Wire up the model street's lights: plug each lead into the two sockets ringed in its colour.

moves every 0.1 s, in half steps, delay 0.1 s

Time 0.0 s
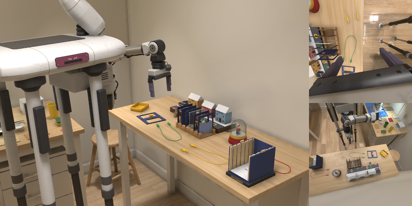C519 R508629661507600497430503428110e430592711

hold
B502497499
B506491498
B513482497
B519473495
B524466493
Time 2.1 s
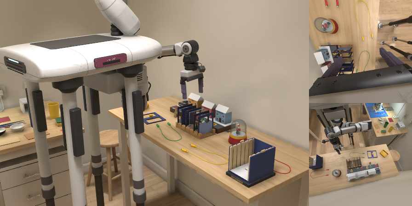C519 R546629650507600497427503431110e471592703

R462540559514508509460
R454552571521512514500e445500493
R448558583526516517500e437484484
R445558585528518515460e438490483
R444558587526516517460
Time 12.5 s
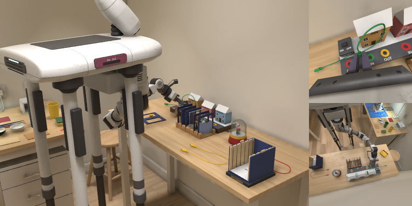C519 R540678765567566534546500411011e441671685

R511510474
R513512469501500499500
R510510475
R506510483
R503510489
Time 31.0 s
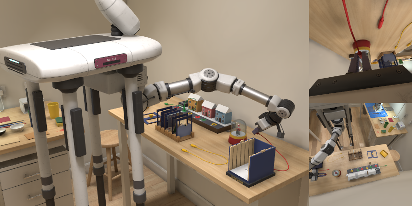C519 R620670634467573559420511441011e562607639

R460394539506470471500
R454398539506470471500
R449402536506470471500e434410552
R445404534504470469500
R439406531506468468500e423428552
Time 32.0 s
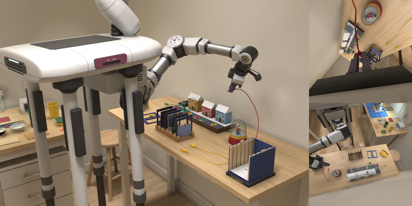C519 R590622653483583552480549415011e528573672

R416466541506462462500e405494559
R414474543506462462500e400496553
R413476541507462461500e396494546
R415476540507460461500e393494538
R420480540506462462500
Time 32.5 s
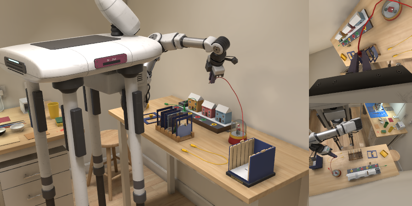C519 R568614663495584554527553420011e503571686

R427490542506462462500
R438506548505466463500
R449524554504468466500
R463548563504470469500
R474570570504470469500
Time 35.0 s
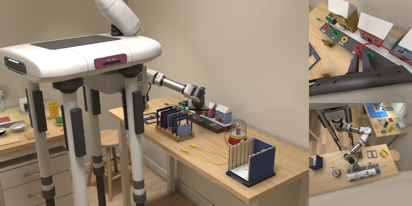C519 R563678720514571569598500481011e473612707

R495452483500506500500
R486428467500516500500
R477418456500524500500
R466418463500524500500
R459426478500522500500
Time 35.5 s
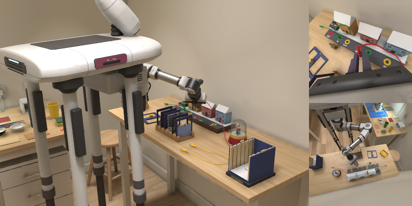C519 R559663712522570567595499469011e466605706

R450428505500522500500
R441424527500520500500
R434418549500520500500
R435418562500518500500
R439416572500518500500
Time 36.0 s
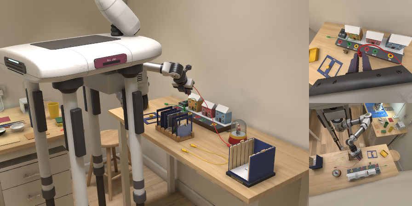C519 R545643718534571562588500452011e439596696

R443416577500518500500
R447418578500520500500
R451424574500520500500
R462438565500518500500
R473458554500516500500
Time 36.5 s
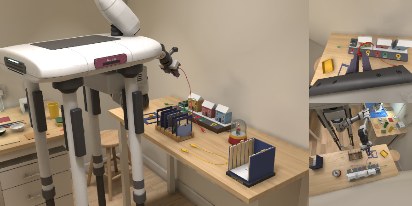C519 R531622736544571555579500438011e419597683

R487484539500514500500
R499506525503512500500
R514536509503510500500
R524564500500510500500
R531594493500508500500
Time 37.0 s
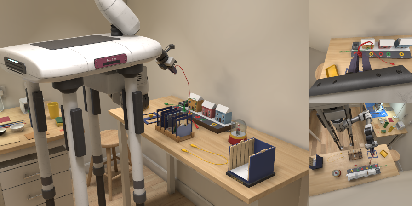C519 R530623744550570551571500430011e418602684

R534612490500506500500
R529622496500506500500
R518622505500506500500
R505614520500506500500e504560507
R496600534500508500500e499550501
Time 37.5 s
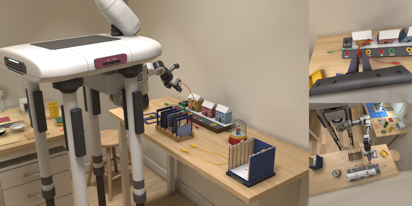C519 R536653744553571548567500426011e419617688

R485582552499510499500
R474566567499514499500
R465548586500520500500
R460538596500524500500
R467530592500524500500
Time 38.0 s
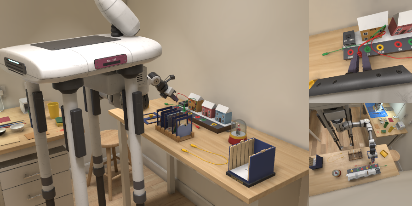C519 R530671761558571540557500418011e419628688

R477526575501520499500
R491526549503514500500
R500526527
R504516510501502501500
hold
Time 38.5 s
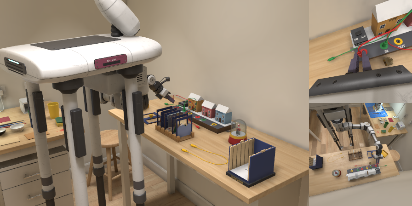C519 R527678775563570533546500411011e425635692

hold
hold
R511506501
R521510500
R526512498
R523512498
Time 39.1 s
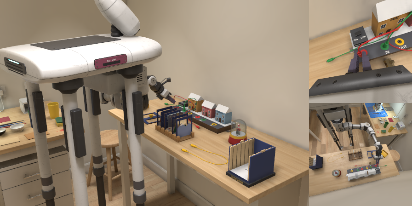C519 R529679775563571533546500411011e427636693

R516510499
R508510500
R504508502
R503510500
R500510500
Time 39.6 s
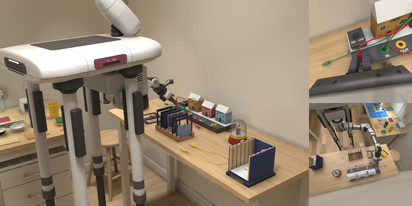C519 R532682775563570533546500411011e429637694

R500514500
R500516500
R500518500
R499522499
R500524500499500501500
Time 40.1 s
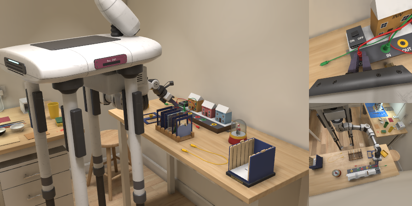C519 R532684775563570533546500411011e430639694

R500524500
hold
hold
R500510500
R500506500
R501500499
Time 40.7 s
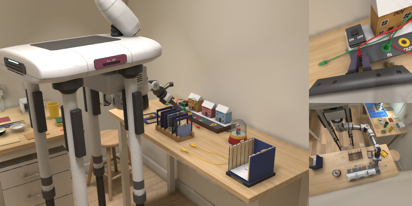C519 R532686775564570533546500411011e430640693

R501496499
hold
hold
R500496500500502500512
hold
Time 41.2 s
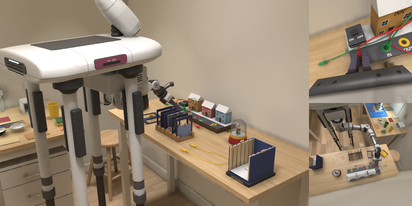C519 R532686775563571533546500411011e430639694

hold
hold
hold
hold
R493492495499498499500
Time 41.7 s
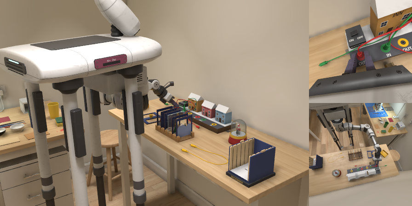C519 R532685775563571532545500411023e430639694

R479474486497498500500
R464458476494494503500
R458448463487490504500
R463454453479482503500
R473468446470476506500
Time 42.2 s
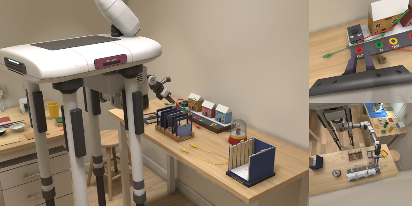C519 R525676769560574531550495414023e424633691

R489484443461470508500
R501496439456464511500
R513502437453460511500
R520502439451460509500
R528498439451460509500
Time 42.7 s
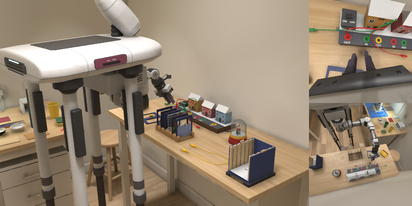C519 R525673754547586518574472439023e422620690

R534494439453462511500
R541490438453462511500
R545490440453460511500
R547496438453460511500
R547504438453462511500
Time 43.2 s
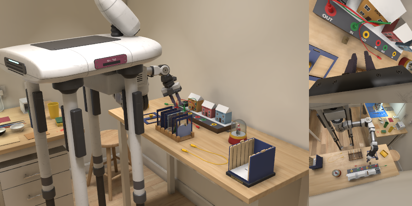C519 R535672738537593495591462484023e433612696

R547508441453462508500
R545512443453462508500
R542512443453462511500e535524517
R542508443453460511500e529524514
R544502444454460509500
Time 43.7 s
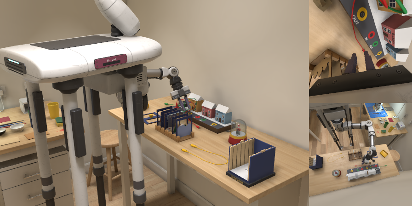C519 R547674723536588468591473530023e443614701

R542498445454462509500
R538498449457466509500
R533504456463470507500
R524514467474478504500
R517526480486486502500
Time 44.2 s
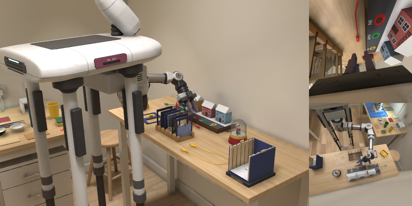C519 R556675710543575450578496563023e448619704

R509526489493494501500
hold
R501502499
hold
hold
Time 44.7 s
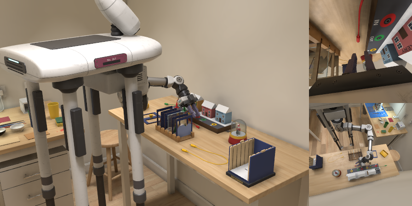C519 R558679708545573448575500566023e449622704

R503520497
R506538495
R509548492
R509546492500498500500
R507544493
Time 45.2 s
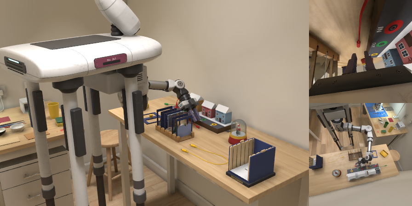C519 R560686707545573448575500566023e450625704

R503540494
R503530497
R501522499
hold
R500504500
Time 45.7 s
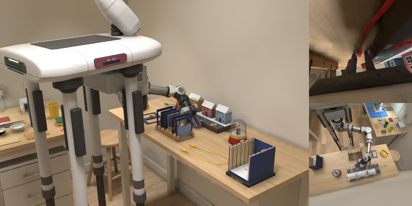C519 R560694706545573449575500566023e452630704

R500500500500500500477
hold
hold
hold
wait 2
R500500500
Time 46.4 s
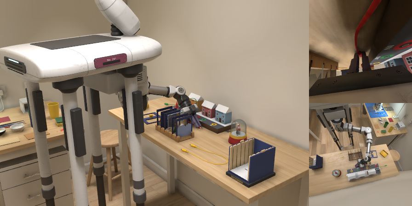C519 R560694706545573449575500566010e452630704

R500488500
R500474500
R500464500
R500464500
R500476500
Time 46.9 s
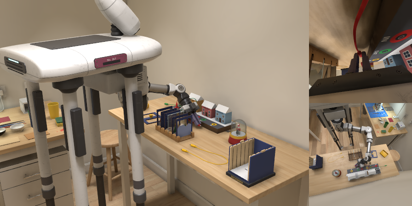C519 R560690706545573449575500567011e451627704

hold
hold
hold
R502480496504504499500
R506456489509508495500
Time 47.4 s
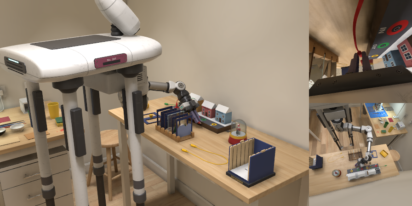C519 R560687706545573449575500566011e451626704

R512436475519518491500
R517430463526528487500e503460500
R522430459535538485500e508458500
R520436463539540481500
R515442472542542481500
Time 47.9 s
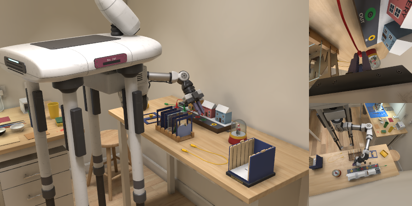C519 R565670698542579456587479545011e451616704

R512444486542542481500
R515448502539542481500
R520450517539542481500
R534448534538540482500
R546448547536536483500
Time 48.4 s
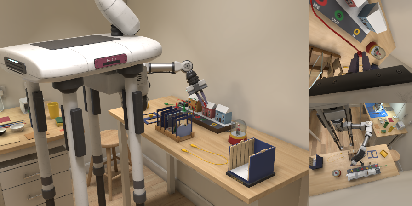C519 R569656697542586471589455499011e454608704

R554454551533534483500
R550460549533532483500
R535472541533532483500
R517484531535534482500
R502502523539538481500
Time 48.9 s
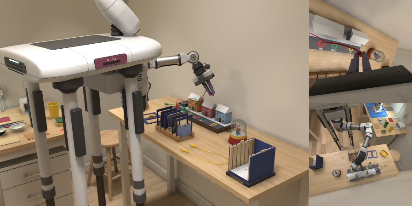C519 R580646709548586484576450458011e463605705

R493512520542542481500
R489526521542544481500
R489536524542544481500
R483546532542544478500
R476550539541542479500
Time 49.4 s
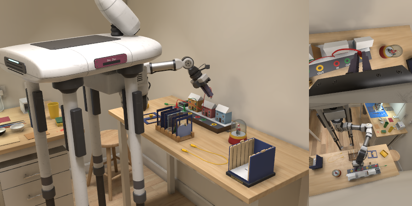C519 R578651715558581495544463418011e456613705

R461554546538538482500
R449556551536536483500
R435558556532532484500
R427560556528528486500
R434556549522524488500
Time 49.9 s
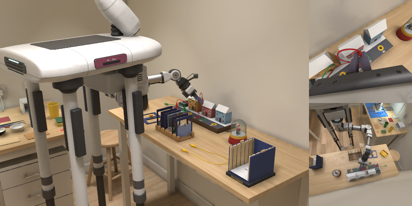C519 R565666728569572500511489401011e441631700

R447552537517518492500
R469546523511512498500
R487538509507506499500
R499524501
R500508500
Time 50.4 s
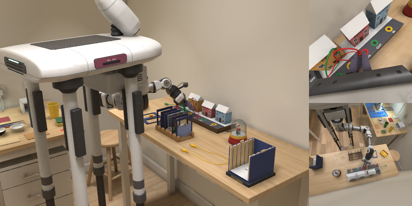C519 R556678735573569499499500400011e433644694

hold
hold
R510504493
R520510487499500499500
R523512484
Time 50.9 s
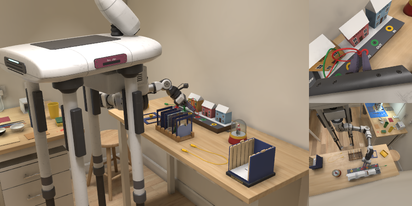C519 R557679734573569499499500400011e433644694

R519512485
R513510491
R509508495
R503508497
R501510499
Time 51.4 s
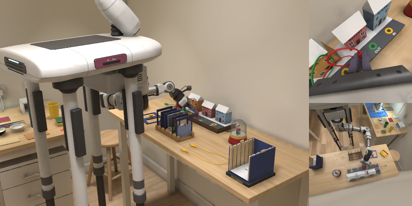C519 R561681731573568499499500400011e435646695

R500512500
R500514500
R500516500
R500518500
R500520500
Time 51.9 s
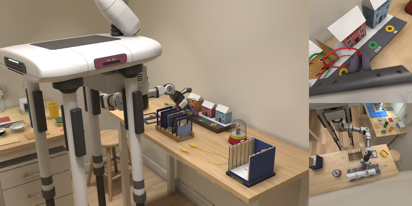C519 R561684731573568499499500400011e435647695

R500522500
R500522500
hold
hold
R500522500
hold
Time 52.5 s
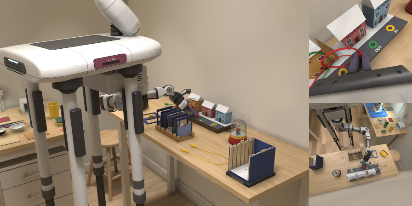C519 R561685731575566499499500400011e435649694

R500524500
R500526500
hold
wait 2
R500512500
R500508500
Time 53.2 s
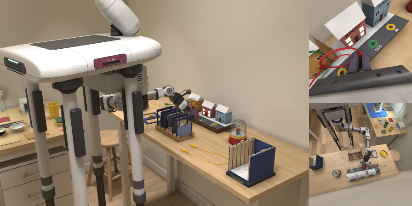C519 R561686731575567499499500400011e435649694

R500502500
R500498500
hold
hold
R500496500500500500519
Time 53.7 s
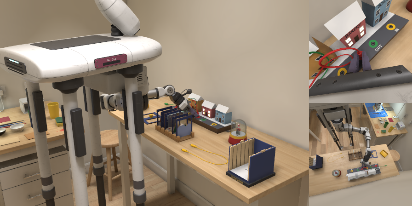C519 R561686731573568499499500400011e436648694

hold
hold
R497500500
hold
hold
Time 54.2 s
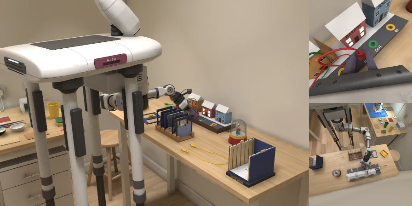C519 R561686731573568499499500400030e436648694

R493490498
R477472499501502501500
R462454494504504507500
R455442487506506513500
R464444473510510523500
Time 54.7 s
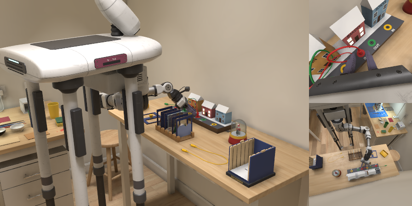C519 R557681731572570499498501400030e432644694

R478456464513512532500
R497472449515516540500
R511482435518520546500
R522492423520522549500
R527498411520522549500
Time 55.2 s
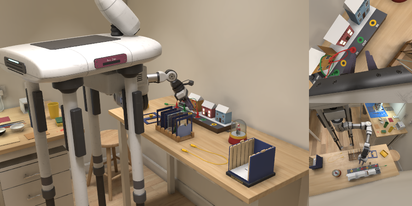C519 R553671720548587501484510402030e436622699

R529504401520520546500e612424528
R529506395519518542500e624436520
R523510392518516540500
R515512389515516540500
R502516390516518542500
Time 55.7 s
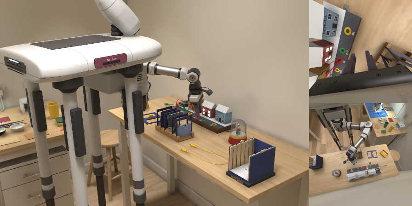C519 R560671694512599513462516409030e465602705

R488518395518520543500
R474516400519520545500
R465508405519518545500
R460500406519518545500
R460492406518518546500
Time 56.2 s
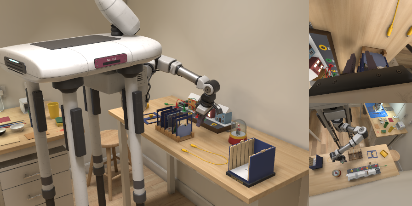C519 R557675667477593529442512419030e500593700

R466494415515516540500
R472500431513514532500
R480514451509510522500
R486526472504504513500
R492526488501502507500
